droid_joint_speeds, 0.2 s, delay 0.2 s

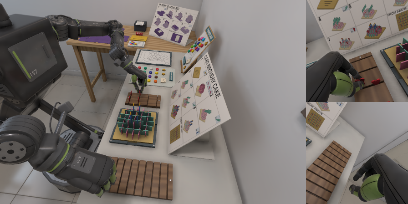R joints 121 66 -120 104 -99 53 -145, 526 -326 163, 0 0 -100, 99 11 0, 2, tips 15 34 125, 16 59 125, 6 44 74, -10 41 66, -21 39 59. L joints 71 55 -83 124 36 -69 95, 484 156 63, 12 -29 -95, -97 -23 -6, 0, tips 15 -39 124, 16 -52 126, 7 -44 69, -10 -41 61, -21 -40 55. Torso joints 353. Base. Camera 667 -439 591, -13 70 -70, 97 22 5

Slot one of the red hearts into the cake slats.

[0.01, 0.01, 0.00, 0.01, 0.00, 0.01, 0.01, 0.97, 0.000, 0.000, 0.000, 0.000, 0.000, 0.000, 0.000, 0.000, 0.000, 0.000, 0.000, 0.000, 0.000, 0.000, 0.000, 0.25, -0.71, -0.02, -0.50, 0.13, -0.23, 0.07, 1.00, 0.000, 0.000, 0.000, 0.000, 0.000, 0.000, 0.000, 0.000, 0.000, 0.000, 0.000, 0.000, 0.000, 0.000, 0.000, -0.002, 0.000, 0.000, 0.00]
